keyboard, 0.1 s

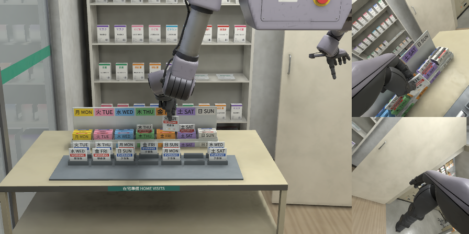R 763 393 2025, 39 89 26, 39 -41 82, 96, tips 15 -12 123, 26 105 124, 5 106 125, -16 106 122, -40 102 103. L -20 546 1747, 3 99 10, -27 10 -96, 0, tips 15 -38 124, 21 -54 125, 5 -53 125, -12 -42 57, -28 -39 52. Base. Camera 700, 0 30 95, 100 0 0

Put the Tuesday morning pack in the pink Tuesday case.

L> x1
